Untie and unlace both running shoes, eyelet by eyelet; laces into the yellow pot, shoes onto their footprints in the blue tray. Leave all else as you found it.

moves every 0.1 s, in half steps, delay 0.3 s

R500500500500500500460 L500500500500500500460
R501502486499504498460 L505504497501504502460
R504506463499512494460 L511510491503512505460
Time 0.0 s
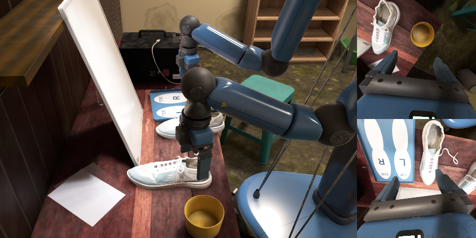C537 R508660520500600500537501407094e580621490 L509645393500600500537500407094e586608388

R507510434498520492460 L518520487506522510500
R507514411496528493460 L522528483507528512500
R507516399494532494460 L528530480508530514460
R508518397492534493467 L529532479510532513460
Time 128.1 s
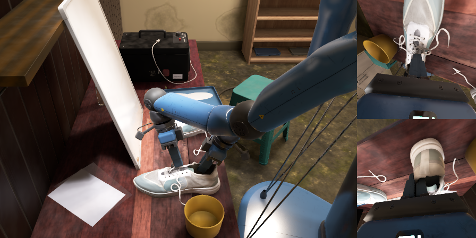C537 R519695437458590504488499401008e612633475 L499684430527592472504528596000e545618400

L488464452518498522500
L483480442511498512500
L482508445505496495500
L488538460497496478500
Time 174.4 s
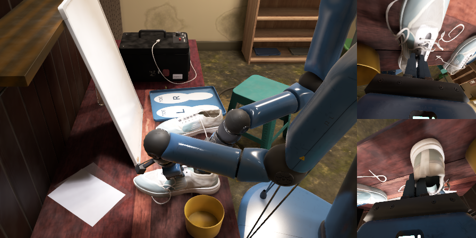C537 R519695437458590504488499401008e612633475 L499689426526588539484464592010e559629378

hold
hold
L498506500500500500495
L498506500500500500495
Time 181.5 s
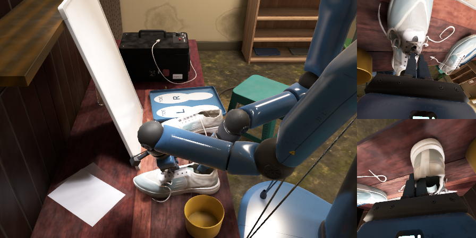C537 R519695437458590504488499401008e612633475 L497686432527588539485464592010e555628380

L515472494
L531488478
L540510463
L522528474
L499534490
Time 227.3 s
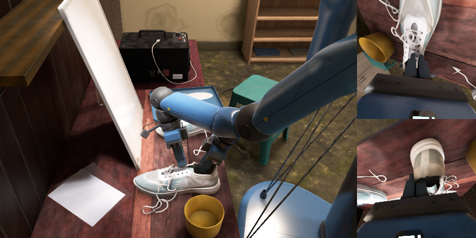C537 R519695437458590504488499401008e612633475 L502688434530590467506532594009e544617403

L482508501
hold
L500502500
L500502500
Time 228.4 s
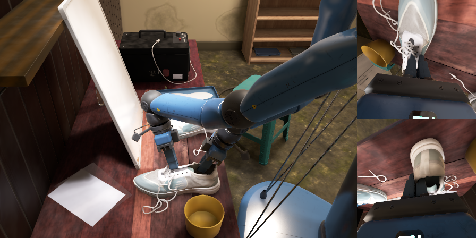C537 R519695437458590504488499401008e612633475 L497690434530589467506533594006e538611406

hold
L499492494
L498472484502500501500
L494460477506500507500
L491460471512500514500
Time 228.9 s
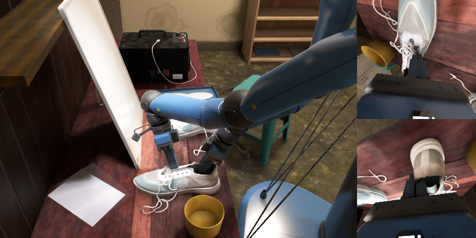C537 R519695437458590504488499401008e612633475 L496690433530589467506533594001e538612406

L490460469517500518500
L490462468518500524500
L488458462519500526500
L486450452519500526500
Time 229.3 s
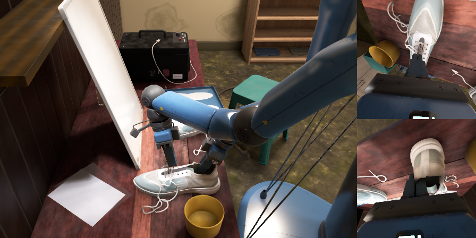C537 R519695437458591504488499401008e612633475 L495681428521595475503524597001e547621396

L483470449514500513500
L483518451501498489500
L486548460494496475500
L491552471490496469500
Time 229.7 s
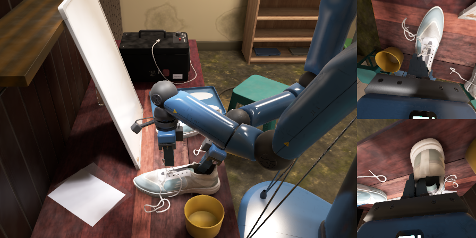C537 R519695437458590504488499401008e612633475 L491673416506599489500511599001e557628385

L495542479492498475500
L496532483496498484500
L497522488
hold
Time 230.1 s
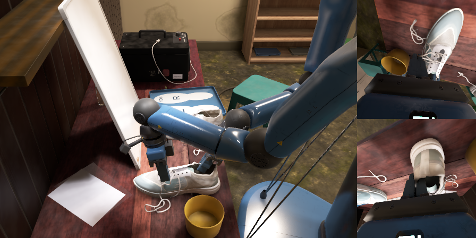C537 R519695437458590504488499401008e612633475 L490683410525595484500517599001e547624386

L500502500500500500500
L500500500
hold
L500500500500500500518
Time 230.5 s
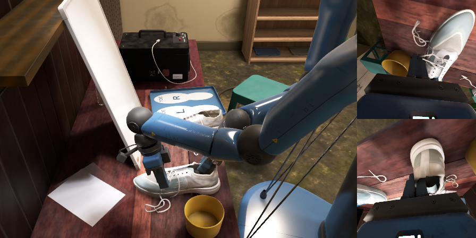C537 R519695437458590504488499401008e612633475 L489685409528595484500517599001e546623386

hold
hold
hold
hold
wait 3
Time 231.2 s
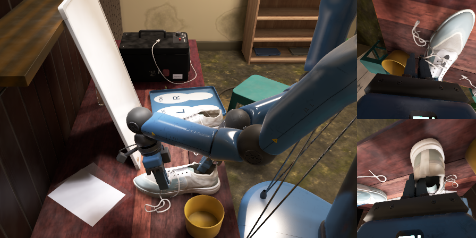C537 R519695437458590504488499401008e612633475 L489685409528595484500517599019e546623386

L502494500500500502500
L507482496502500508500
L515474502503502514500
L524468513505504521500
L531474533503504520500
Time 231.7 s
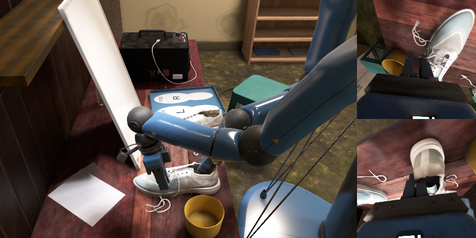C537 R519695437458590504488499401008e612633475 L490683409525595485500516599019e548624385

L535492563498504509500
L536506584494504500500
L534510586491502496500
L531508573493502496500
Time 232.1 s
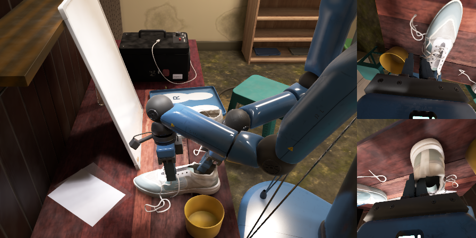C537 R519695437458591504488499401008e612633475 L497679417513598485501515599019e558628385

L521506552495502495500
L514504531497500497500
hold
hold
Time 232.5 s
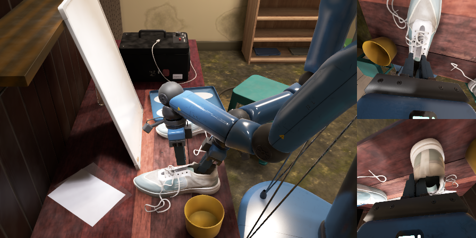C537 R519695437458591504488499401008e612633475 L503681432515597479503521598019e555625393

hold
L498508500497500495491
L498516500491500490500
L496524501488498486500
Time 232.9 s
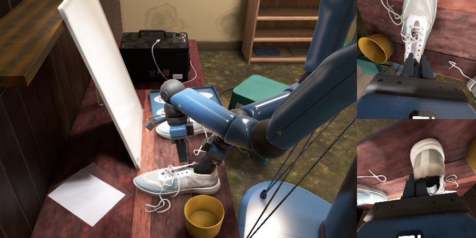C537 R519695437458590504488499401008e612633475 L504681434516596479503521598019e555625394

L496528501486498485500
L494524500488500486500
L492518500491500490500
L484512500
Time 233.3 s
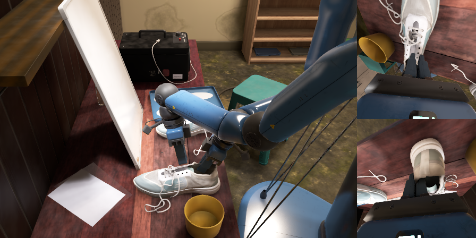C537 R519695437458590504488499401008e612633475 L503686434526592471505529596010e548620400

L475508498
L473506499
L477506498500500500500
L485506500
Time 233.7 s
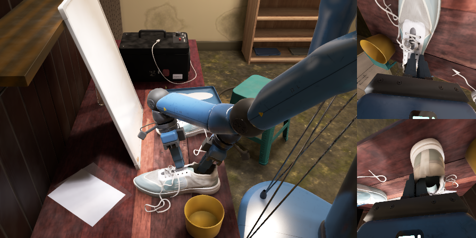C537 R519695437458590504488499401008e612633475 L500689434530590467506533594010e542615404

L494506501
hold
hold
hold
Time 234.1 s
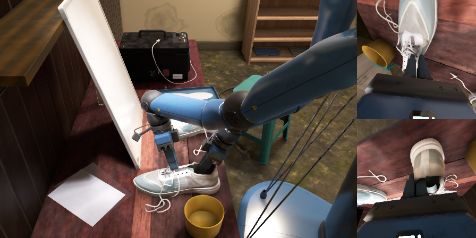C537 R519695437458590504488499401008e612633475 L496690434530590467506533594010e538611406

L500500500500500500490
hold
hold
hold
L501492498
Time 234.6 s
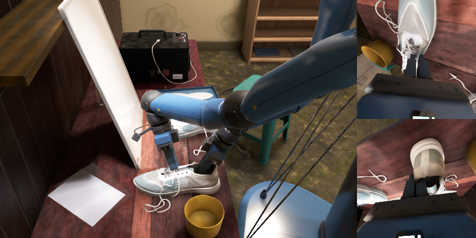C537 R519695437458590504488499401008e612633475 L496690434530590467506533594001e538611406

L503478495
L503470495
L501468496
L501478496
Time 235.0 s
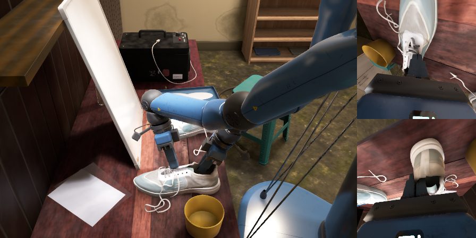C537 R519695437458590504488499401008e612633475 L497687433530590467506533594001e539613405

L501490498
hold
hold
hold
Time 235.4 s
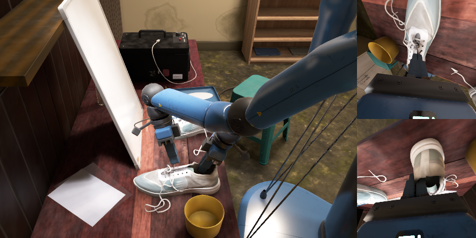C537 R519695437458590504488499401008e612633475 L497683433530590467506533594001e541615403

L498494500505500505500
L498486499513500511500
L499478496521500517500
L500472494524500521500
L500460492526500522500
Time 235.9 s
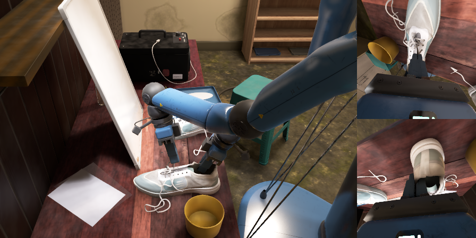C537 R519695437458591504488499401008e612633475 L497681432524593474504526596001e544618400

L500450492530498521500
L500442492530496519500
L499434490529496517500
L499428488531498517500
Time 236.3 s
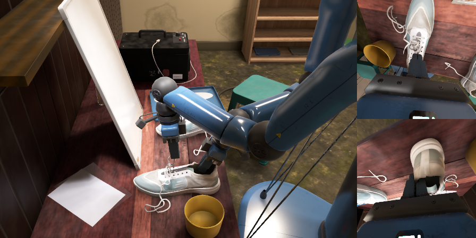C537 R519695437458591504488499401008e612633475 L497673431510599492501508600001e556626389

L499426488533498516500
L499422488533496514500
L496424493532496511500
L495446522525500502500
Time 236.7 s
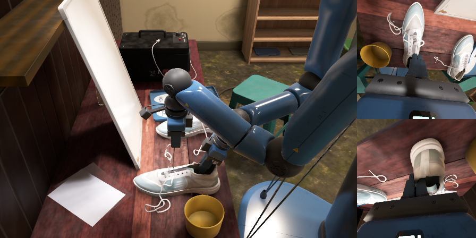C537 R519695437458591504488499401008e612633475 L497657428496599516499484599001e563630381

L493476555516502492500
L490504581507504486500
L489526594500506485500
L491542595504504493500
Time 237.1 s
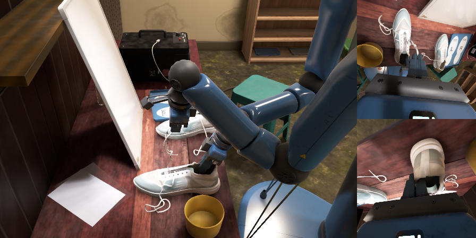C537 R519695437458591504488499401008e612633475 L497645433493594535499465594001e562630381

L492554591511500501500
L494570576514498505500
L495582561514498507500
L496594549514498507500
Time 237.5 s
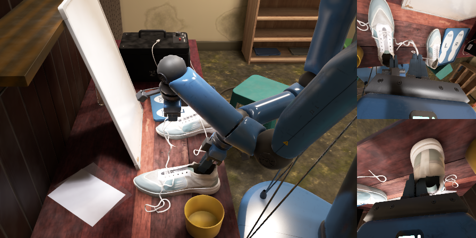C537 R519695437458591504488499401008e612633475 L494654454500592538499462592001e556627388

L495598538514498507500
L496600534512498505500
L496600534512498505500
L496598534512498507500
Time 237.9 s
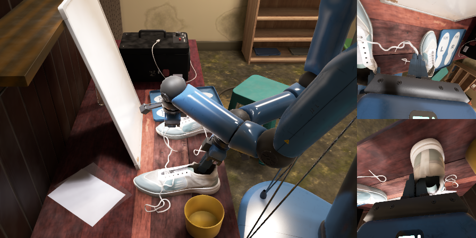C537 R519695437458591504488499401008e612633475 L493674465496588548500452588001e559627389

L497592530510498508500
L498572523507498504500
L500552515505500503500
L500528506503500503500
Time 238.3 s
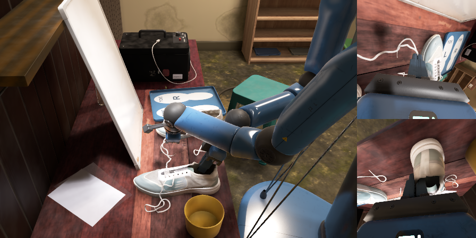C537 R519695437458591504488499401008e612633475 L493695473492583555501445584001e557626392

hold
hold
hold
hold
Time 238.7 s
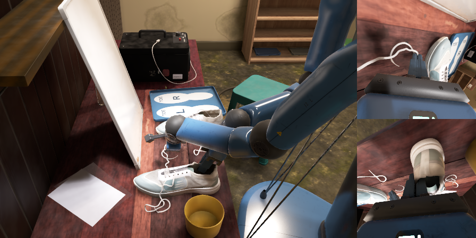C537 R519695437458591504488499401008e612633475 L493702475490582557501443582001e555625394

L498500500500500500510
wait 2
L500500500
L502492501
L505472503495500497500
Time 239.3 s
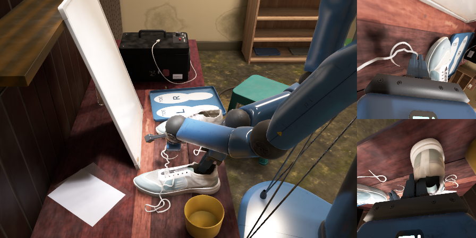C537 R519695437458591504488499401008e612633475 L492702475490582557501443582010e555625394

L509450504490502494500
L514428505486502493500
L515420500482502492500
L513430486477502489500
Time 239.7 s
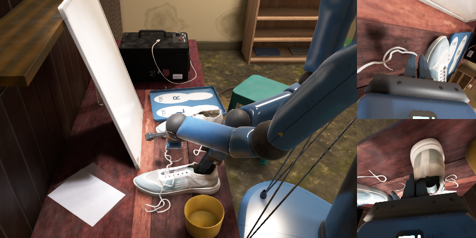C537 R519695437458591504488499401008e612633475 L493697476491583555501445584010e556625393

L511452470472502488500
L509480454470504487500
L507498445467504486500
L506504441467504486500
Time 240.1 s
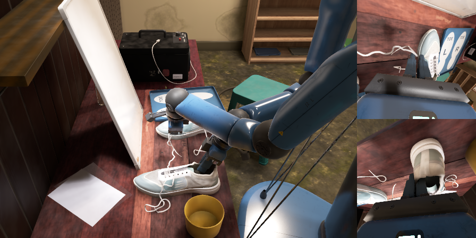C537 R519695437458591504488499401008e612633475 L497681473498592539499461592010e556625395

L506504441467504486500
L504502441466504486500
L504502441466504488500
L506502441468504487500
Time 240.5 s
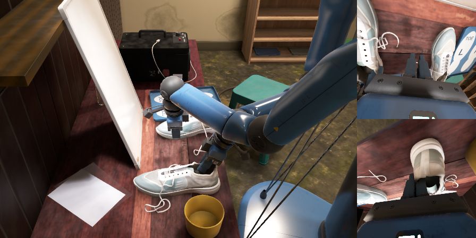C537 R519695437458591504488499401008e612633475 L498681460510598515498485599010e552622398

L506504441467504486500
L504502441467502486500
L506504443468502487500
L505508447473504490500
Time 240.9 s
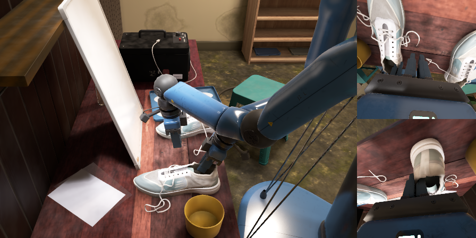C537 R519695437458591504488499401008e612633475 L499681448518598493501507600010e548620400

L502518458480504493500
L498534478486502495500
L492540492493500496500
L481528497
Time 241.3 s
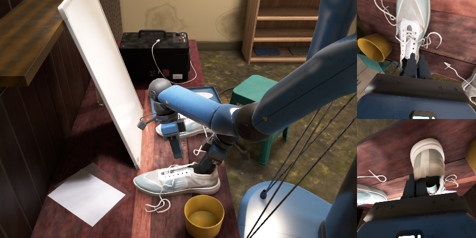C537 R519695437458591504488499401008e612633475 L500684435527592470505530595010e545618402

L471514499
L469508500
L475506500
L486506501500500502497
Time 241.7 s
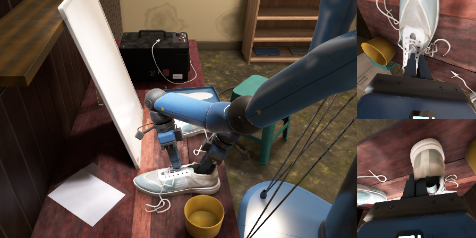C537 R519695437458590504488499401008e612633475 L496690434529590467506533594010e539612406

L496506501500500502509
hold
L500504500
L500504500502500500490
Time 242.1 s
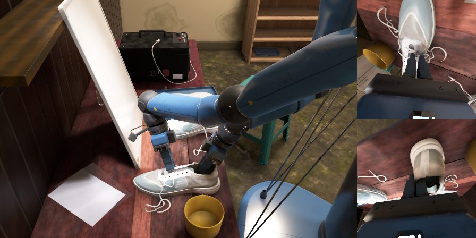C537 R519695437458590504488499401008e612633475 L493691434528590467505533594011e535608408

hold
hold
L500502500500500500506
hold
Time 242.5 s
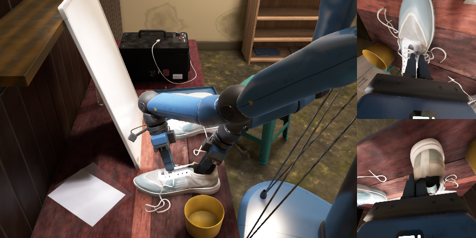C537 R519695437458591504488499401008e612633475 L493691434528590467505533594004e535609407

hold
hold
hold
hold
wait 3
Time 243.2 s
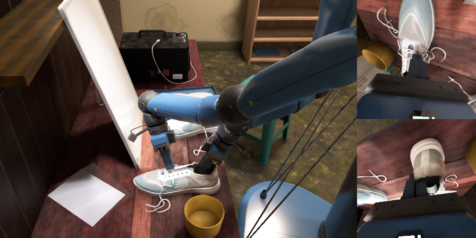C537 R519695437458590504488499401008e612633475 L493691434528590467505533594001e535609407

hold
L500502500500500500495
L500502500500500500495
L500502500500500500495
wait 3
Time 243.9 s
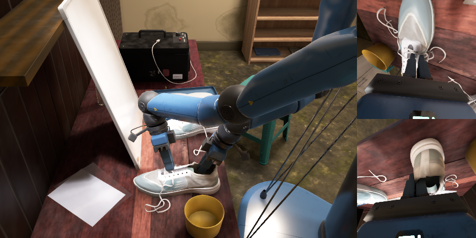C537 R519695437458590504488499401008e612633475 L493691434528590467505533594004e535609408

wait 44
L501500498
L501488489
L501478481500500498500
L501480473
L503490470
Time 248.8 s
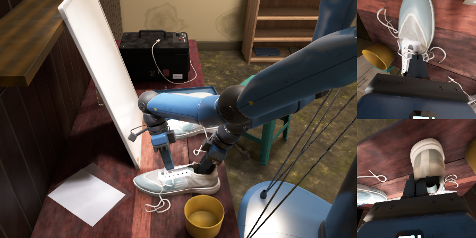C537 R519695437458590504488499401008e612633475 L493691433528590467505533594002e536610406

L501496481
hold
hold
L500500500
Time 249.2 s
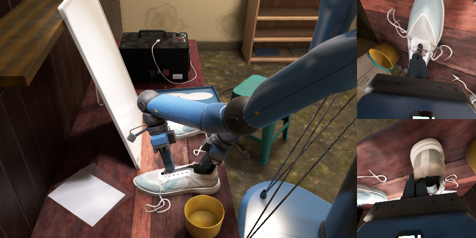C537 R519695437458590504488499401008e612633475 L494687428528590467505533594002e539615401

hold
L500500500500500500508
hold
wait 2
L504492501
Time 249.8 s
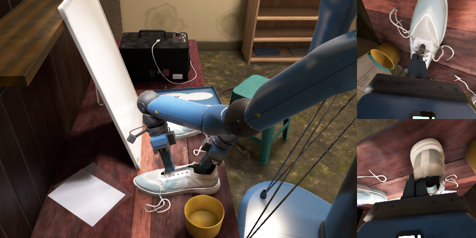C537 R519695437458590504488499401008e612633475 L493687428529590467505533594008e539615402

L509474502
L520476514
L534494535
L530516538
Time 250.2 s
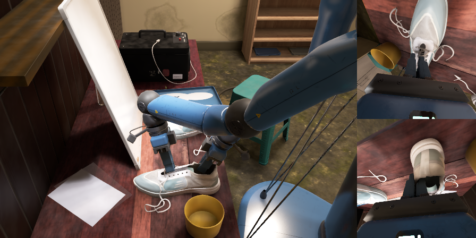C537 R519695437458590504488499401008e612633475 L494685428528590467505533594010e541616401

L511534520
L491532506
L477520500
L473510499
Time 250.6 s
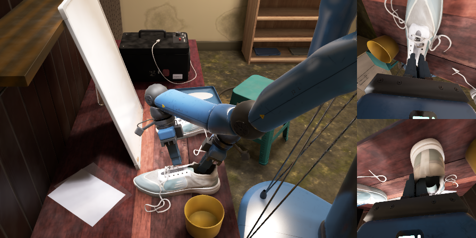C537 R519695437458590504488499401008e612633475 L500686434528590467505533594010e543615404

L473506499
L479506499
L490506501
hold
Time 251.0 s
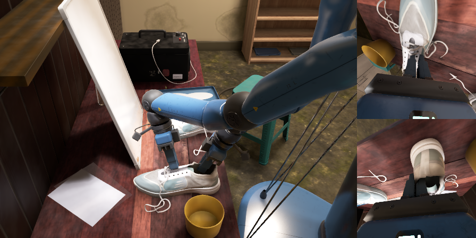C537 R519695437458590504488499401008e612633475 L495690434529590467505533594010e536610407

hold
hold
L500500500500500500490
hold
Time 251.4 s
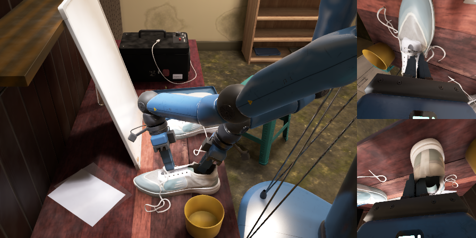C537 R519695437458590504488499401008e612633475 L493691434528590467505533594010e535608408

hold
hold
hold
L500502500
L499494494
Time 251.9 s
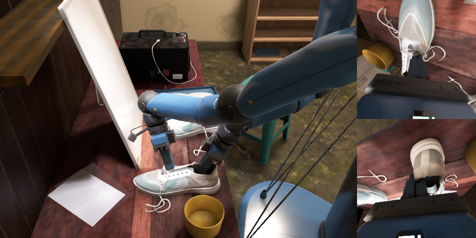C537 R519695437458590504488499401008e612633475 L493691434528590467505533594001e535608408

L497482486
L489480474
L481488457
L478494454
L481496464
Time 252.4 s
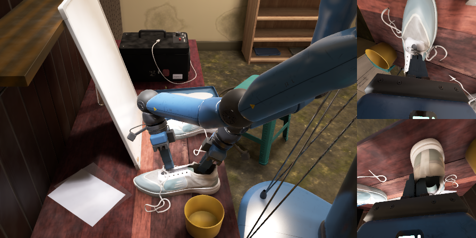C537 R519695437458590504488499401008e612633475 L492688431528590467505533594001e537611404

L488498478
L496500491
hold
hold
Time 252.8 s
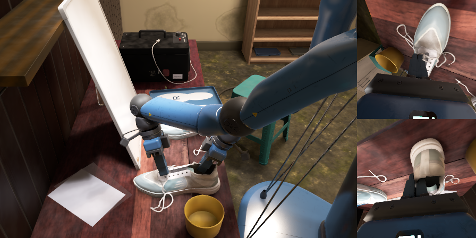C537 R519695437458590504488499401008e612633475 L488687423529590467505533594001e536613400

hold
L500500500500500500518
hold
hold
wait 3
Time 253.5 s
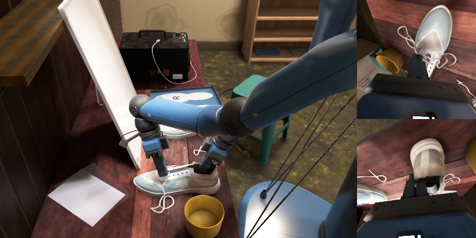C537 R519695437458590504488499401008e612633475 L488687422529590467505533594004e536613400

L500496500
L500482498
L504470499
L517474512503500503500
